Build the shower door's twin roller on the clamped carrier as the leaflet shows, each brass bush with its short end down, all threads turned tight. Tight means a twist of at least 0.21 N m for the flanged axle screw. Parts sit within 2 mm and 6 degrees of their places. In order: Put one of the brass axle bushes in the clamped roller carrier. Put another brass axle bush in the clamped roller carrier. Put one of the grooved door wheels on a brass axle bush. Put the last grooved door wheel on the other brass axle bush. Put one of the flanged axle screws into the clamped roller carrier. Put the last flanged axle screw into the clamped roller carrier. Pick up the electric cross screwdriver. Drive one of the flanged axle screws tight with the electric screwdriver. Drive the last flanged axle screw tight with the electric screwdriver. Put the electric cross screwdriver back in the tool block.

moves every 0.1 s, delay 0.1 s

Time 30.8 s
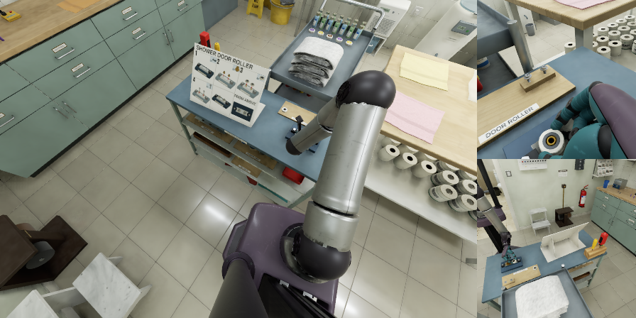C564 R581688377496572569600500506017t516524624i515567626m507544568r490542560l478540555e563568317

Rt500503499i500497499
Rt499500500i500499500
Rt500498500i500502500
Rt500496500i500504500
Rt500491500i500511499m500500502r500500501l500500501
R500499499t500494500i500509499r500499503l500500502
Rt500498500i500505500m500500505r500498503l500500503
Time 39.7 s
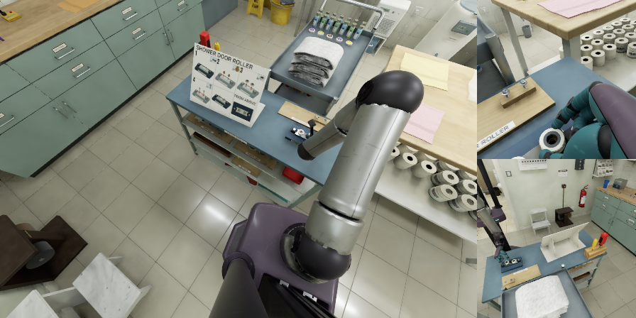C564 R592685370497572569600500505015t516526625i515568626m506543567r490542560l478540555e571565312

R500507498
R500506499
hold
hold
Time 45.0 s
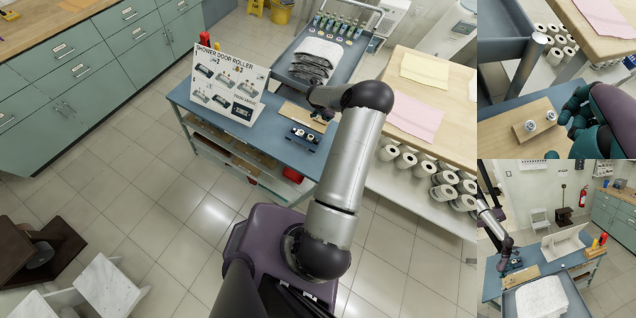C564 R608684399500600510600500503019t517521606i517568608m506543574r490540566l479539559e570579320

R509510516492500500500t501505500
R506511510494500500500t500501500i500498499m500500499r500501499l500500499
R503510506496500500500t500502500i500500499m500501500l499500500
R502508502i500498499m500500499
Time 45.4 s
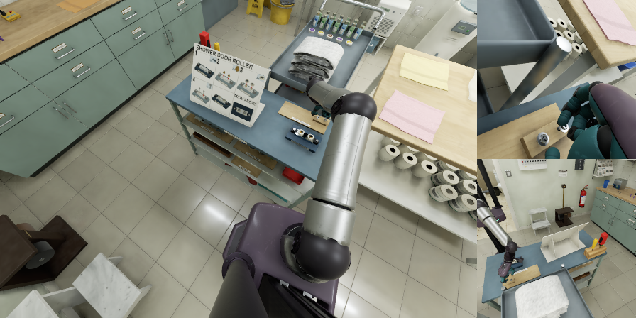C564 R610688403499600501600501503016t517525606i517567607m506543574r490540566l479539559e571590323

Ri500501500m500500501l500500501
R501501500r500500501
Ri500501501
hold
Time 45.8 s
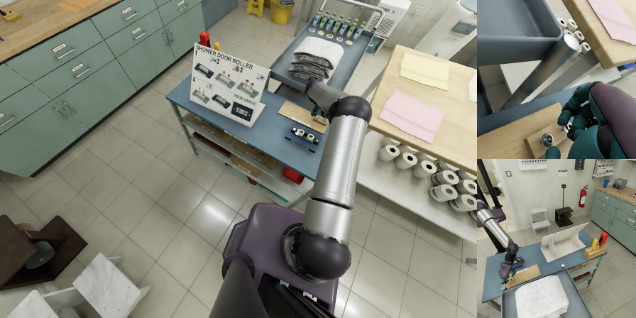C564 R611689404500600500600500503015t517526606i517568607m506543574r490541566l479539560e571592324

hold
R500503498
R501507498
R501510498
R501511498
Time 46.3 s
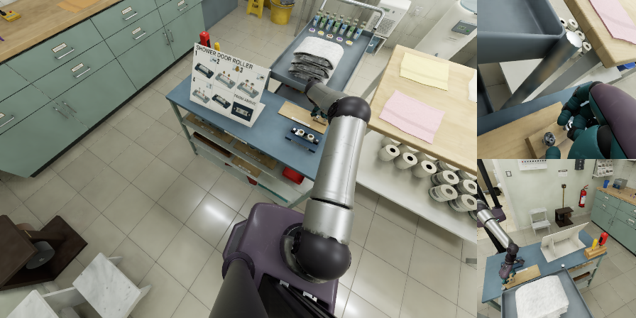C564 R611691404500600500600500503015t517526606i517568608m506543575r490541566l479539560e571594324

R501509498
R500508498
hold
hold
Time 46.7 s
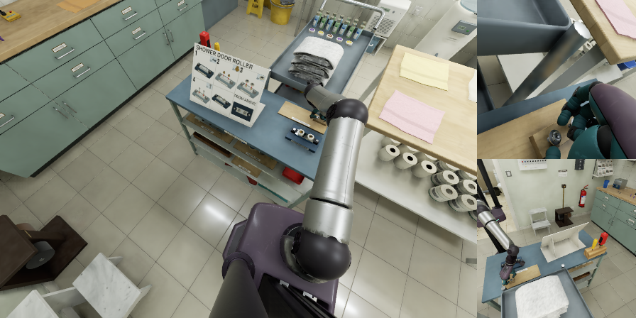C564 R611694403500600500600500503015t517526606i517568608m506543575r490541566l479539560e571596325

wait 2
Rt501505500i501495500
hold
Ri500495500
Ri500495500
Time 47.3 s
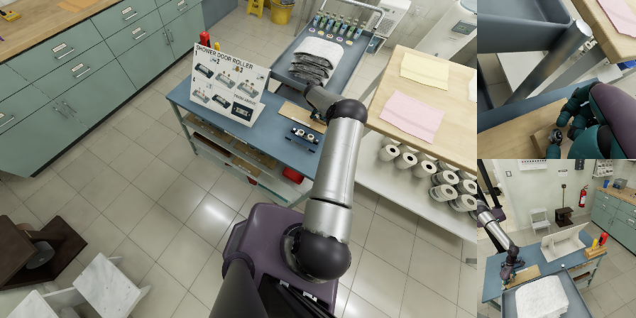C564 R611694403500600500600500503009t518530606i518564608m506543575r490541566l479539560e571596325

Rt500501500i500495500
Rt500502500i501495500
hold
Rt500501499i500498498m500500499r500500499l500500499
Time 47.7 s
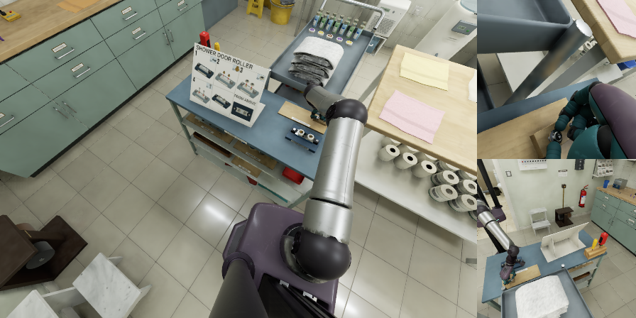C564 R611694403500600500600500503005t518531607i518560609m506543574r490541566l479539560e571596325

Rt500502498i500497497m500500497r500500497l501500497
hold
R501498499t501504499i501496499m500500497r500500497
R501494499m500500497r499500497l500500497
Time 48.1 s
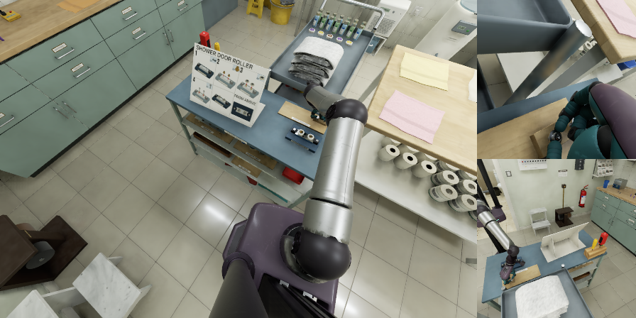C564 R611694403500600500600500503004t518532605i518558607m506543572r491541564l479539557e571596325

R500488498m500500497
R499482497m500500497r500500497e496487499
R495478490t500503498m500500497r500501497l501501498e495476496
R490476479
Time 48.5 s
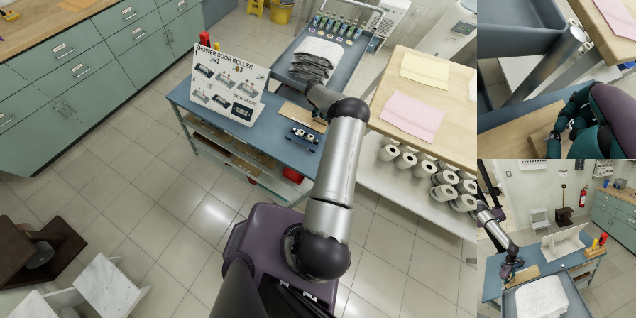C564 R611690403500600500600500502003t518533606i519558608m506543568r490540560l479539555e570591324

R482478464500499500500m500500497r500501498
R476482451i500496498m500501498r500501498l500501499
R473487444499499500500
R472492444499499500500
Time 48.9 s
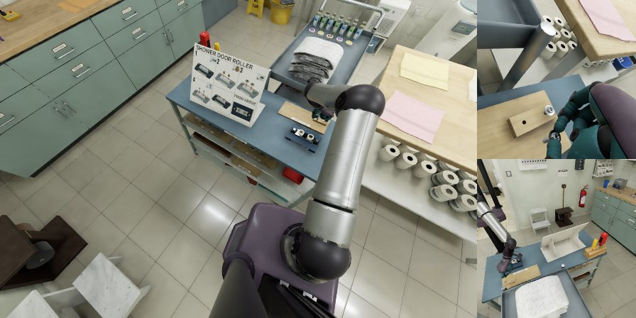C564 R604684391500600501600500503003t518533606i518558608m506544565r490542558l479540553e568573318

R475495450
R479497458500499500500
R484497467e488480490
R488498474e490486492
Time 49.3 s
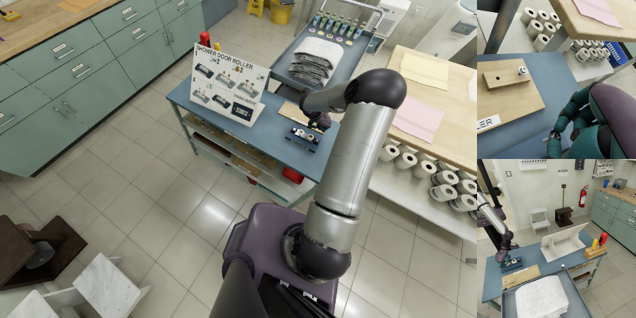C564 R595682376500600501600500505003t518533606i518558608m506544565r490542557l479541552e563563313

R491498482e493491495
Re497496497
hold
R501500498499499500500
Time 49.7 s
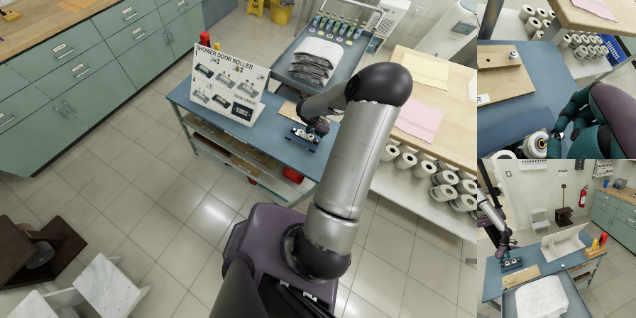C564 R592681370500600501600500505003t518533606i518558608m506544565r490542557l479541552e561560311

hold
hold
R500499499
R499500500
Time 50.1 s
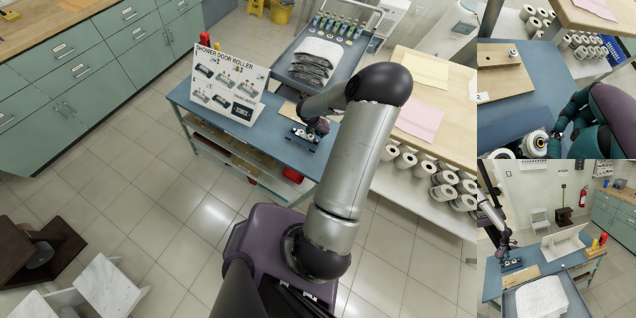C564 R592682370500600500600500506003t518533606i518558608m506544565r490542557l479541552e561560311

R498501501
R499503501
R500504500
R501504498
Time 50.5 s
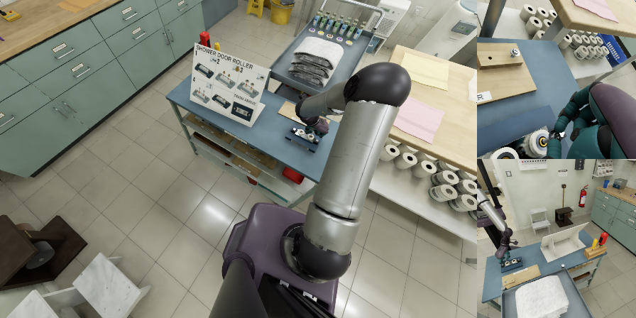C564 R592682371500600500600500506003t518533606i518558608m506544565r490542557l479541552e561561312

R502504497
R502505497
R501507498
R500510499
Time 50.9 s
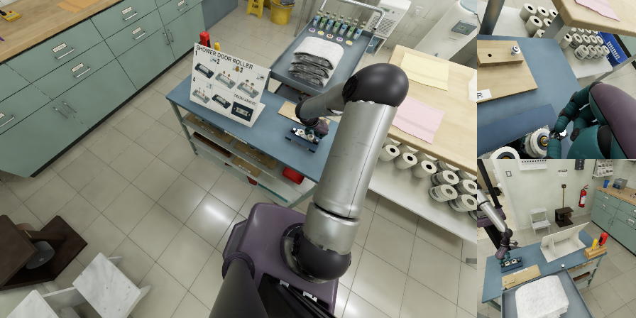C564 R592684370500600500600500505003t518533606i518558608m506544565r490542557l479541552e561562313

R499512499
R500512499
R500507499
hold
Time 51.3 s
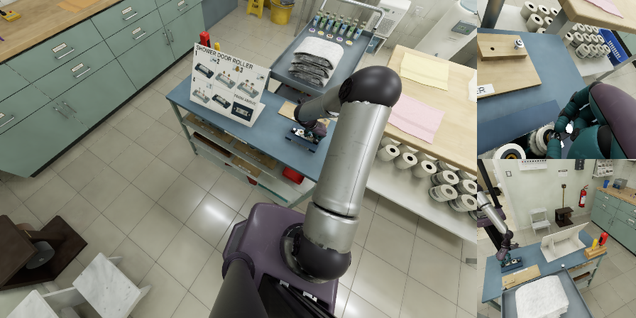C564 R592688370500600500600500505003t518533606i518558608m506544565r490542557l479541552e562565315

hold
Rt500502499i501497499
Rt500501500i500499500
Rt500499500i500501500
Rt500496500i499503500
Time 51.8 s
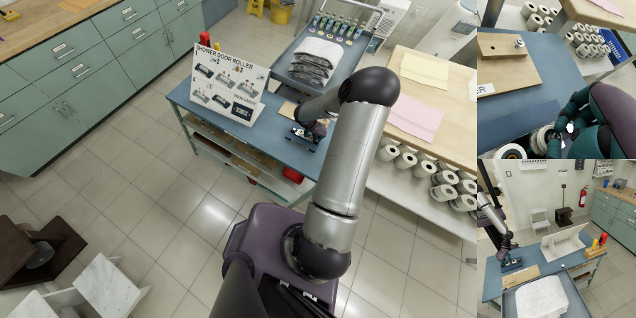C564 R592688370500600500600500506003t518533606i518558608m506544565r490542557l479541552e561565315

R500499499t500494500i499506500
Rt499491500i499511499m500499504r500499504l500500502
Rt499495500i499508499m500500506l500499503
Rt499498500i499504500m500499507
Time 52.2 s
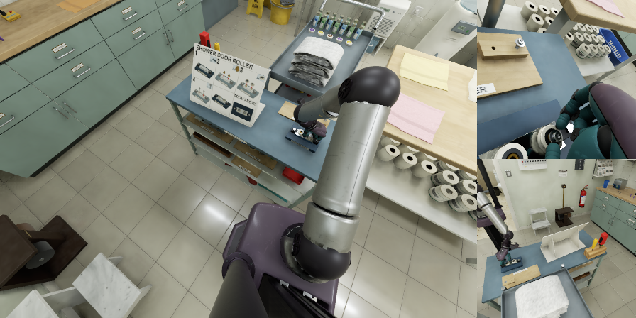C564 R592688370500600500600500506014t518526606i517567608m506544567r490541559l479541554e561565315

Rm500500505r500500502
Ri500499500m500500503r500500502l500500502
R501498499m500500502
R501495499r500500502
